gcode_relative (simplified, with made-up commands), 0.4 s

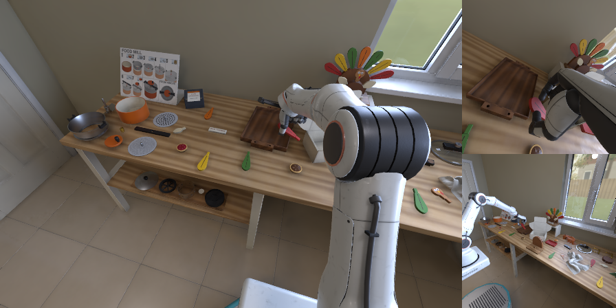R 801 154 990, 11 4 -99, 97 -21 10, 19, tips 24 38 156, 25 92 157, 9 64 89, -14 61 80, -31 59 72. Base. Camera 19 180 1599, 66 19 -72, 28 -96 0

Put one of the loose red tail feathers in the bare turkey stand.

G91 G1 X-16.0 Y-74.6 Z11.7 A10.5 B-0.5 C-12.9 S3.2
M100 (thumb) 0.0 -1.0 1.0
